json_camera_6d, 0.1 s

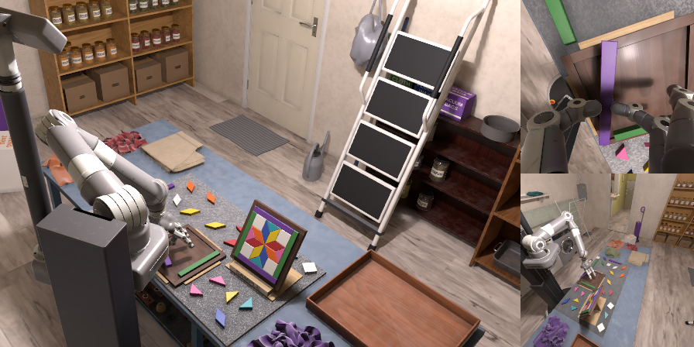R -379 289 1938, 0 81 59, 91 -23 33, 14, tips 0 -21 158, 30 106 171, 0 16 160, -30 106 171. Base. Camera 1435, 6 -82 -57
{"arm": {"position": [-0.379, 0.289, 1.938], "rotation": [-0.405, -0.540, 0.738, 0.914, -0.235, 0.330], "gripper": 0.014, "thumb": [0.000, -0.021, 0.158], "index": [0.030, 0.106, 0.171], "middle": [0.000, 0.016, 0.160], "ring": [-0.030, 0.106, 0.171]}, "base": [0.000, 0.000, 0.000]}

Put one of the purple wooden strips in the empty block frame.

{"arm": {"position": [-0.372, 0.311, 1.914], "rotation": [-0.607, -0.478, 0.635, 0.795, -0.350, 0.496], "gripper": 0.000, "thumb": [0.000, -0.018, 0.157], "index": [0.030, 0.106, 0.170], "middle": [0.000, 0.011, 0.158], "ring": [-0.030, 0.106, 0.170]}, "base": [0.000, 0.000, 0.000]}
